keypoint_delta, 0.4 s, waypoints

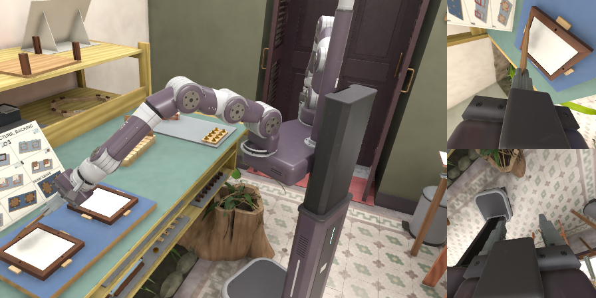R 456 613 1596, 0 100 1, 70 -1 71, 71. L -446 606 746, -73 67 -15, 69 70 -21, 2. Base. Camera 786, 3 46 89, 100 -6 0

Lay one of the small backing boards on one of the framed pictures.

R500500500501500501501500501 L491512487495495499502501498 B500500500
